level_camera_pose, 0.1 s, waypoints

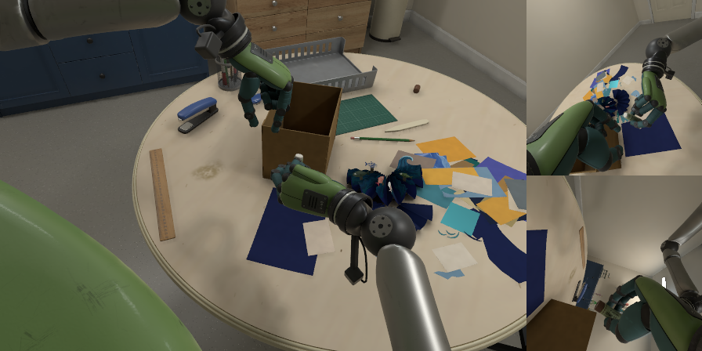R 50 492 497, -6 31 95, -99 -14 -2, 12, tips 15 32 124, 24 58 126, 5 58 125, -10 43 56, -22 42 51. L -2 397 531, -8 100 -5, -100 -8 -2, 11, tips 11 -27 124, 20 -64 129, 6 -44 73, -10 -41 64, -22 -40 57. Camera 677, -1 70 71, 100 1 0
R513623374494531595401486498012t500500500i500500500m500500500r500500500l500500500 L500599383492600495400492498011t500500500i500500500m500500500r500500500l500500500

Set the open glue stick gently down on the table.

R527634365501576565403484520000t504522492i498486494m500491496 L478604387496600497402496478023t502507500i498491497m500500501r500500502l500500501
